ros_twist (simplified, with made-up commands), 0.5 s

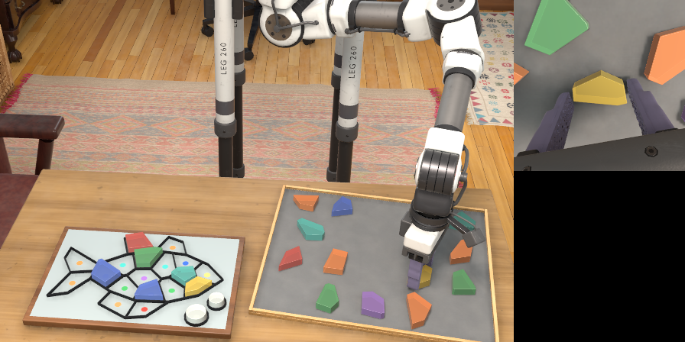R 734 257 28, -1 1 -100, 89 -46 -1, 57. Base. Camera 1680 18 946, -80 -5 -60, -6 100 0

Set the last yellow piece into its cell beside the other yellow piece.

twist: {linear: {x: 0.000, y: -0.003, z: 0.034}, angular: {x: 0.00, y: 0.00, z: -0.02}}
gripper: {position: 0.042}
cmd_vel: {linear: {x: 0.000, y: 0.000}, angular: {z: 0.000}}
